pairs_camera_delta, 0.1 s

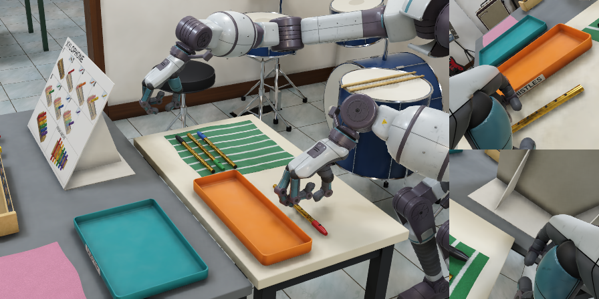R -188 -111 1876, -2 89 46, -89 19 -41, 10, tips 24 37 133, 26 80 135, 9 54 93. L 188 127 1490, -2 89 46, 91 -18 38, 31, tips 24 -22 137, 24 -93 137, 9 -54 93. Base. Camera 815, 2 -89 -46

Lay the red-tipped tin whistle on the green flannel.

R: grip=-1 thumb thumb_x=+0 thumb_y=+0 thumb_z=+0 index index_x=+0 index_y=+0 index_z=+0 middle middle_x=+0 middle_y=+0 middle_z=+0 | L: position x=-4 y=+7 z=+1 rotation rx=+0.0 ry=-0.3 rz=-0.1 grip=-5 thumb thumb_x=+0 thumb_y=-4 thumb_z=-4 index index_x=+0 index_y=+4 index_z=-3 middle middle_x=+0 middle_y=+0 middle_z=+0
